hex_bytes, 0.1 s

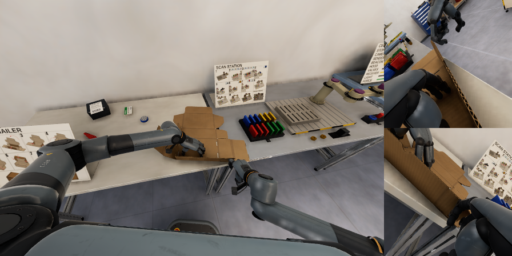R 210 633 241, 0 100 7, -10 -7 99, 29, tips 18 16 108, 27 77 109, 6 44 75, -13 40 67. L 3 648 355, 2 100 0, -100 2 4, 85, tips 16 5 123, 28 -97 125, 6 -97 124, -17 -98 121. Base. Head 4 50. Camera 665, 0 76 65, 100 0 0

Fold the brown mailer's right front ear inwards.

800800800800800800B428008008008008008008008008008008008008007FD7F780E80A804208800800800800800800800800800800800800800800800800800
